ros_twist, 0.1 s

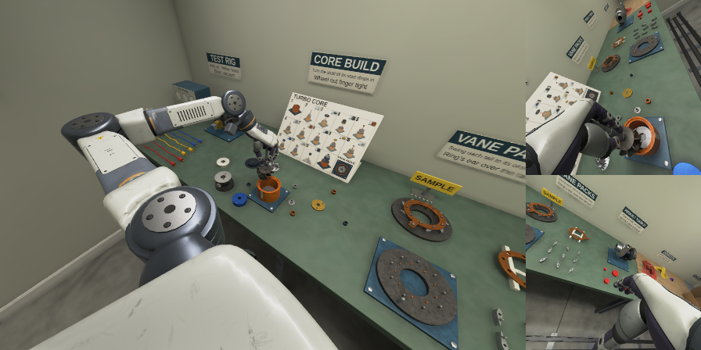R 343 -522 1176, 0 0 -100, 100 0 0, 96, tips 15 -12 123, 21 106 124, 4 106 125, -13 107 122, -28 104 102. L 371 476 1030, 0 1 -100, -78 63 0, 1, tips 14 -37 124, 25 -52 126, 6 -54 125, -10 -43 56, -22 -42 51. Base. Head 57 43. Camera 96 70 1426, 40 61 -69, 84 -54 0

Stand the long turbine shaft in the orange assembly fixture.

right_twist: {linear: {x: 0.000, y: 0.000, z: 0.000}, angular: {x: 0.00, y: 0.00, z: 0.00}}
right_gripper: {position: 0.096}
right_thumb: {thumb_x: 0.000, thumb_y: 0.000, thumb_z: 0.000}
right_index: {index_x: 0.000, index_y: 0.000, index_z: 0.000}
right_middle: {middle_x: 0.000, middle_y: 0.000, middle_z: 0.000}
right_ring: {ring_x: 0.000, ring_y: 0.000, ring_z: 0.000}
right_little: {little_x: 0.000, little_y: 0.000, little_z: 0.000}
left_twist: {linear: {x: 0.010, y: -0.041, z: -0.010}, angular: {x: 0.02, y: 0.00, z: -0.03}}
left_gripper: {position: 0.000}
left_thumb: {thumb_x: 0.000, thumb_y: 0.000, thumb_z: 0.000}
left_index: {index_x: 0.000, index_y: 0.000, index_z: 0.000}
left_middle: {middle_x: 0.000, middle_y: 0.000, middle_z: 0.000}
left_ring: {ring_x: 0.000, ring_y: 0.000, ring_z: 0.000}
left_little: {little_x: 0.000, little_y: 0.000, little_z: 0.000}
cmd_vel: {linear: {x: 0.000, y: 0.000}, angular: {z: 0.00}}
head: {pan: 0.00, tilt: 0.00}
